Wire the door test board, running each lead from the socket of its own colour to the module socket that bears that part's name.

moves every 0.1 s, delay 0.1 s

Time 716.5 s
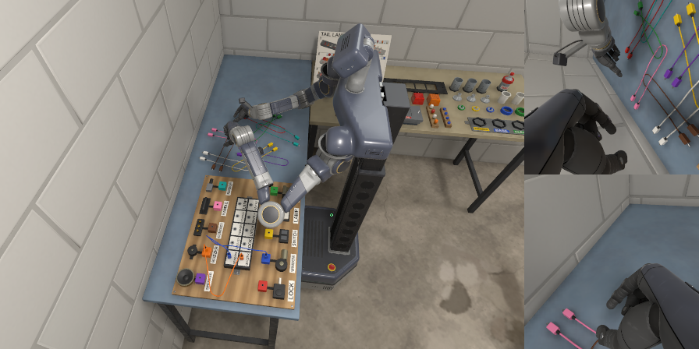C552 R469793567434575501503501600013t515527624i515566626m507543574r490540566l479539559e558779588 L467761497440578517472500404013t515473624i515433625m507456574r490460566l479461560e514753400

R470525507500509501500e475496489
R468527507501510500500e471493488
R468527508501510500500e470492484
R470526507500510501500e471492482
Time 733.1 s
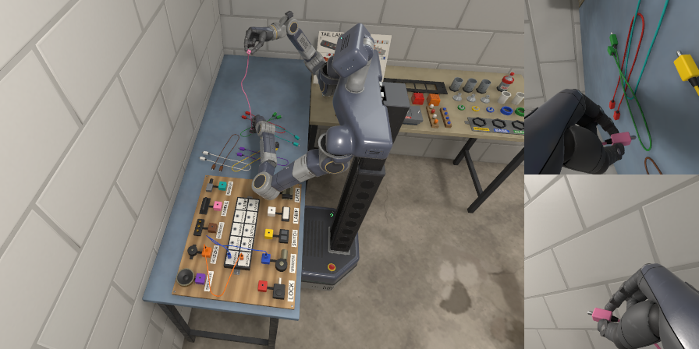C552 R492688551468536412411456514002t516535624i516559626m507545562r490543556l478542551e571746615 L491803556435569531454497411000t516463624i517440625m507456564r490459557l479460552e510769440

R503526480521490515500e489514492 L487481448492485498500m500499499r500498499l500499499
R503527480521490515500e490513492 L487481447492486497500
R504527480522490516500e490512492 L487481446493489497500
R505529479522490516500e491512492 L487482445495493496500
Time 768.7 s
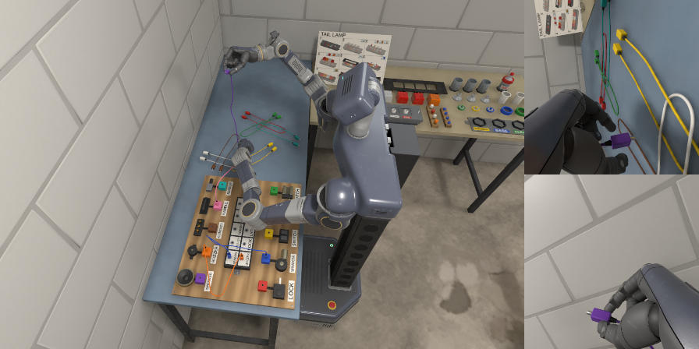C552 R473684513454529416413465535003t516533624i516558625m506545563r490543556l478542551e566741562 L477806522446567551431500428019t515476624i515430626m506456574r490460566l478461560e499759403

hold
hold
hold
Lt500494500i499506500
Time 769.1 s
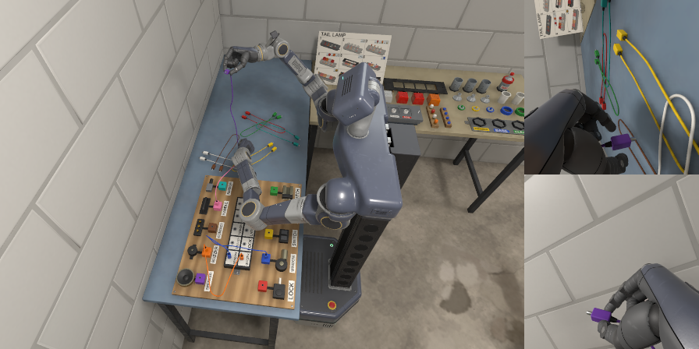C552 R473684513454529416413465535003t516533624i516558625m506545563r490543556l478542551e566741562 L477806522446567551431500428019t515476624i515430626m506456574r490460566l478461560e499759403

hold
Lt500494500i500506500
L501499499t500495500i501507500
Lt500496500i501506500
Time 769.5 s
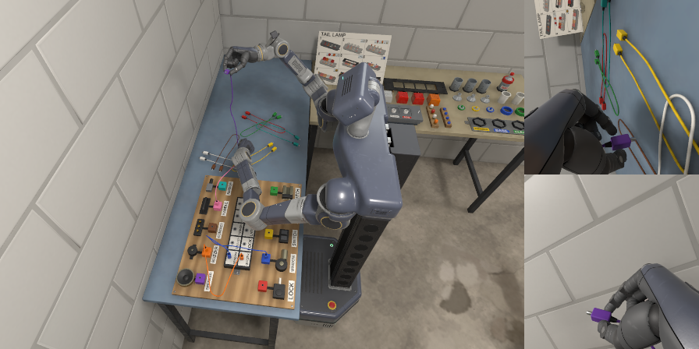C552 R473684513454529416413465535003t516533624i516558625m506545563r490543556l478542551e566741562 L477806522446567551431500428010t515470624i515435626m506456574r490460566l478461560e499759403

Lt500496500i501507500
Lt500496500i501507500
Lt500499500i500504500
Lt501493498i501508497m500501499r500500499l500500499
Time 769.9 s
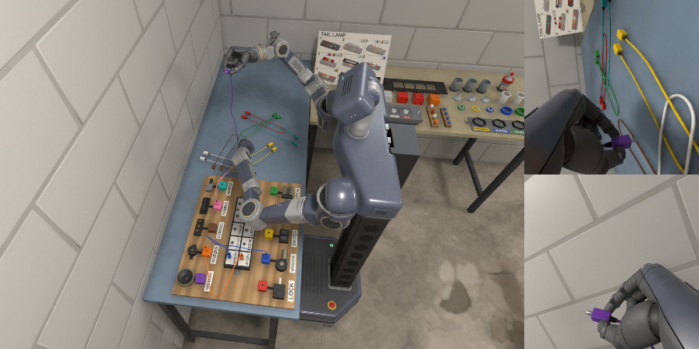C552 R473684513454529416413465535003t516533624i516558625m506545563r490543556l478542551e566741562 L477806522446567551431500428004t515468625i516441627m506456574r490460566l478461560e499759403

Lt501485495i502514494m500500497r500500497l501500497
Lt502480493i503518492
Li503517493m500500497r500500497l501499497
Lt502480493i503518493m500500497r500500497l501499497
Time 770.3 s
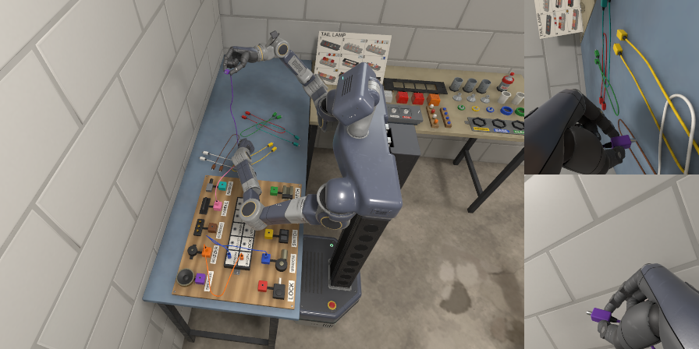C552 R473684513454529416413465535003t516533624i516558625m506545563r490543556l478542551e566741562 L477806522446567551431500428002t515466624i516443625m506456571r490460563l479461557e499759403

Lm500500497
Lm500500497r500500497l500500498
Lm500500497r500500497l500500498
hold
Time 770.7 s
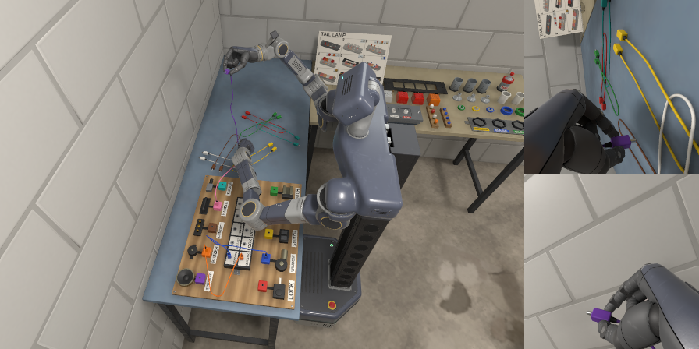C552 R473684513454529416413465535003t516533624i516558625m506545563r490543556l478542551e566741562 L477806522446567551431500428002t515466624i516443626m506456568r490460560l479460554e499759403

R501502497502499501500 L499497495500498500500t503481493m500500497r500499497l500499498
R501508494505498502500 L496492488500496500500
R501515490511496505500 L490485478501494500500m500500497e490490479
R501523486517494509500 L485478467501490500500e488486468
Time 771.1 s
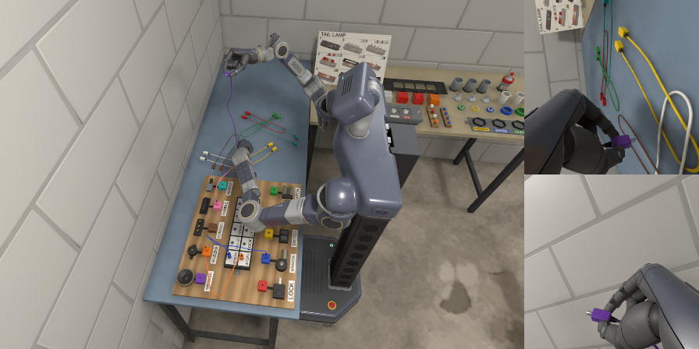C552 R473686512455531416413462532003t516533624i516558625m506545563r490543556l478542551e565742562 L476805520445567550433500426002t515466624i516443626m506456565r490459557l479460552e498758401

R500530483520493511500 L481473459501487500500m500499498r499499499l500499499e491490462
R500533482522492511500 L479471455501486500500
R500534482524492512500 L478469454501485500500
R500534481524493512500e495517491 L478469454501485500500
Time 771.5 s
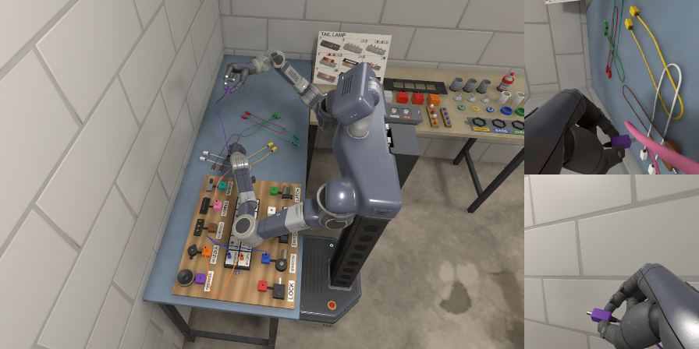C552 R473699506458548423418443510003t516533624i516558625m506545563r490543556l478542551e563751558 L467794502437566540447501415002t515466624i516443626m506455563r490458556l478459551e494754384

R499534478524494512500e497513493 L478470455501485500500
R497534475525495512500e496511494 L477470455501485500500
R495535471525497511500e495508494 L477473453500484500500
R493535467525498511500e494506495 L478478451499484499500
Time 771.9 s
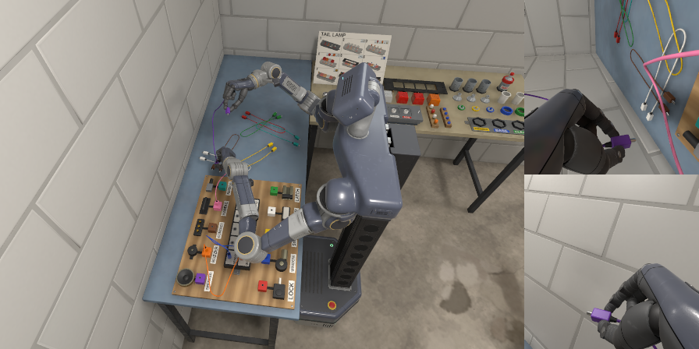C552 R471717496452568444432431475003t516533624i516558625m506545563r490543556l478542551e561758555 L455779479428566524471503404002t515466624i516443626m506455563r490458556l478458551e496755369

R493534466525499512500e492504496 L479483449498483499500
R493535466525499512500 L479489448497482499500
R493536466525500511500 L481491446497483498500
R493536464526500510500 L484491445498486498500e512496473
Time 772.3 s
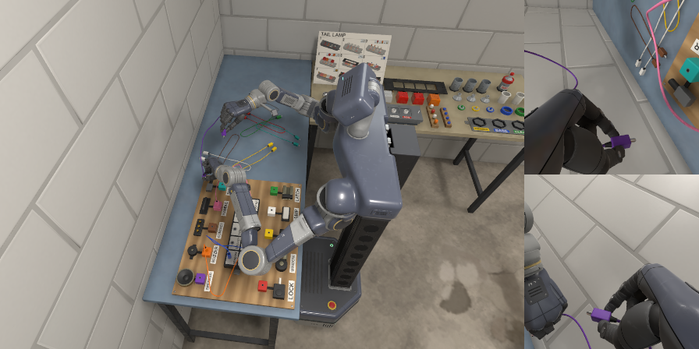C552 R467734483440575471445435447003t516533624i516558625m506545563r490543556l478542551e558760552 L445773456426567502497500400002t515466624i516443626m506455563r490458556l478458551e500754358

R493536461526500508500t501508498i501491497 L487490444499490500500e516494468
R494537458526500506500t502510497i502489496 L491489442499493500500
R494538457526501505500t502512496i502488495 L494487441500496500500
R493538456526501505500t501514496i502486495 L495486442500497501500
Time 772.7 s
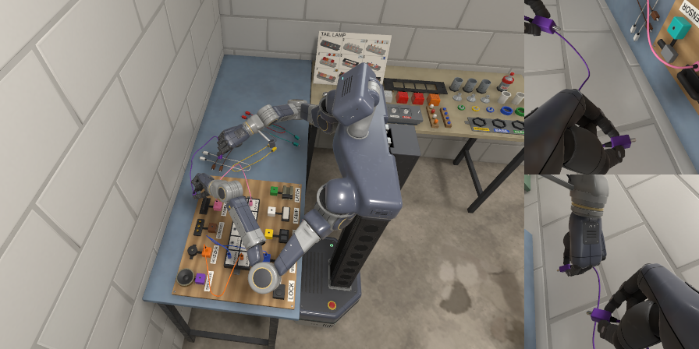C552 R463751466432574500451455425003t516533624i516557625m506545563r490543556l478542551e546761547 L439768430427568491511499401002t515466624i516443626m506455563r490458556l478458551e508752343

R493538456526501504500t501516494i502485494 L494486443500497501500
R494536458525502504500t501517494i503484494 L494487446500497501500e527491473
R495529466520502504500 L496489455
R497520476514501503500 L498492469500499500500
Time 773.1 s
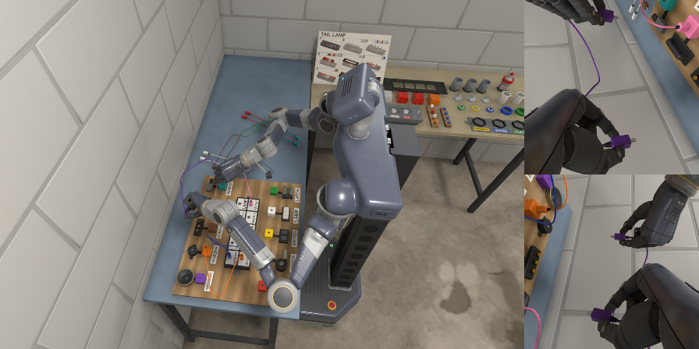C552 R460767448429564529451484414002t516534623i516557625m506545563r490543556l478542551e525761531 L436762405427567488515500401002t515466624i516443626m506455563r490458556l478458551e521750329

R500512487508500501500t501514496i502486495 L499495484500499500500
Rt501508498i501491497 L500497495
R501500501t501506499i501493498 L501499501
Ri501493498
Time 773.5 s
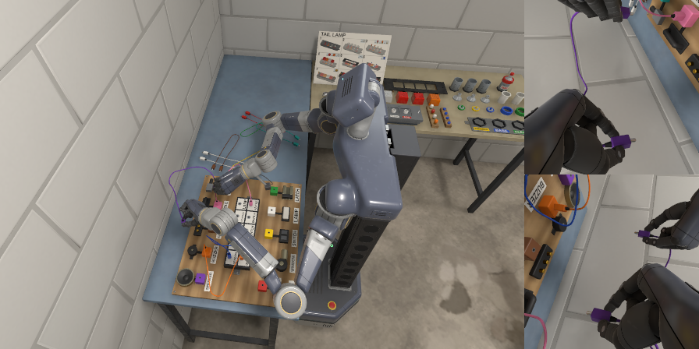C552 R459772443428559535451492413003t516534624i516558625m506545563r490543556l478542551e519760523 L436761398427567488516500401002t515466624i516443626m506455563r490458556l478458551e526749326

Rt501507498
hold
R501499501
R501499503 L502500502
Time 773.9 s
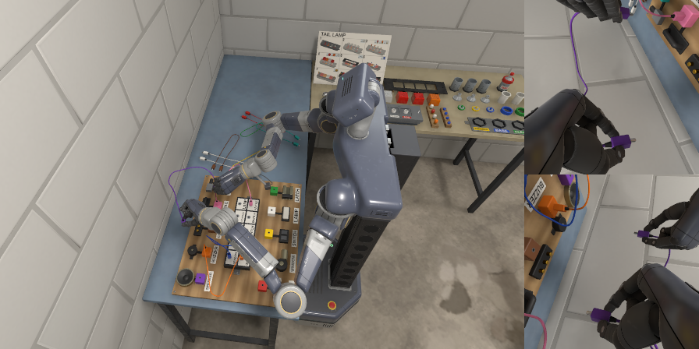C552 R459772443428559535451492413003t516533624i516558625m506545563r490543556l478542551e519760523 L436761398427567488516500401002t515466624i516443626m506455563r490458556l478458551e526749326

hold
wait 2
L501499501
hold
B500500508
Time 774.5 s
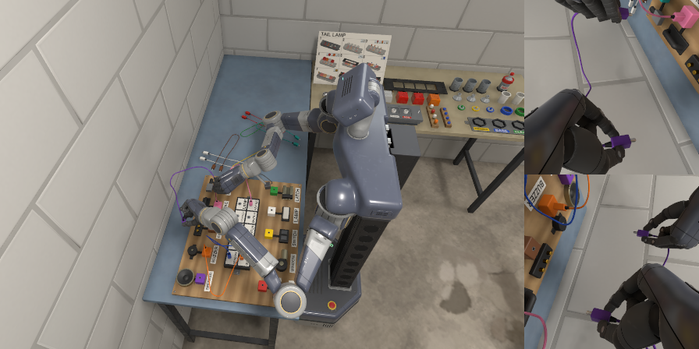C552 R459772444428560535451492413003t516533624i516558625m506545563r490543556l478542551e519760523 L436761399427567488516500401002t515466624i516443626m506455563r490458556l478458551e525749326

B500500525
B500500542
R502499499 B500501552
B499501553
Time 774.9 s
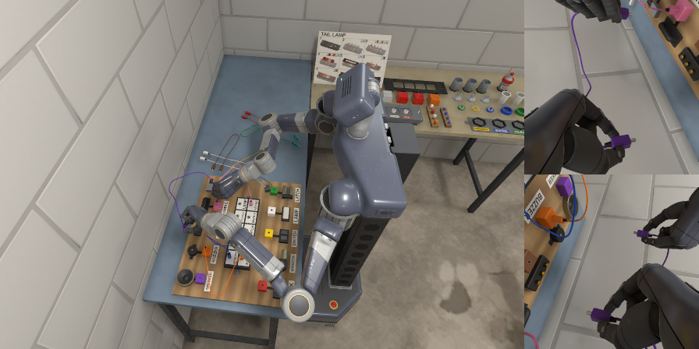C552 R458772435425560530457492410003t516533624i516558625m506545563r490543556l478542551e513760518 L439761389428567483523500403002t515466624i516443626m506455563r490458556l478458551e533749322

B499501545
B500500530
R501499503500500501500 B500500512
hold
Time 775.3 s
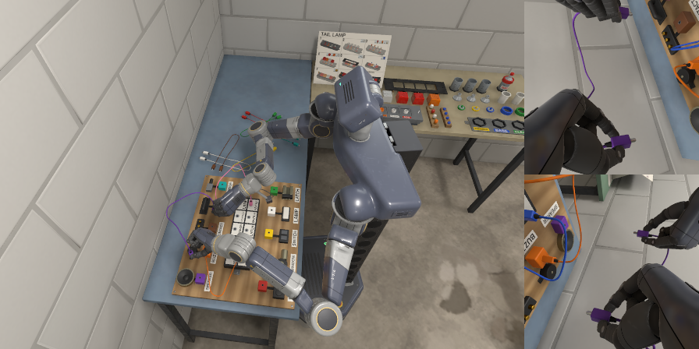C552 R460771416422559520470492405003t516533624i516558625m506545563r490543556l478542551e503760507 L447761367431567473536500407002t515466624i516443626m506455563r490458556l478458551e549749315

hold
hold
hold
hold
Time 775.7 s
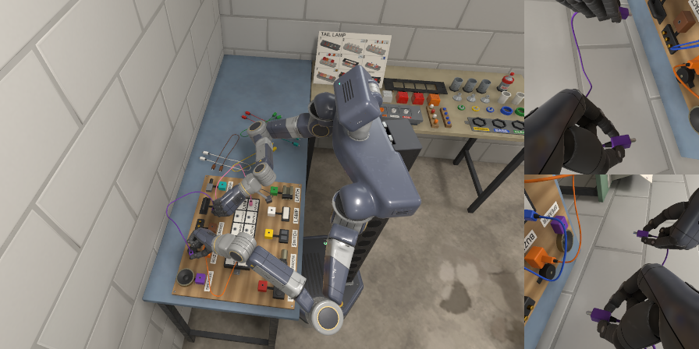C552 R460772417422559519470492405003t516533624i516558625m506545563r490543556l478542551e503760507 L447761368431567473536500407002t515466624i516443626m506455563r490458556l478458551e550749315

L501499501
hold
hold
L501508502500499501500
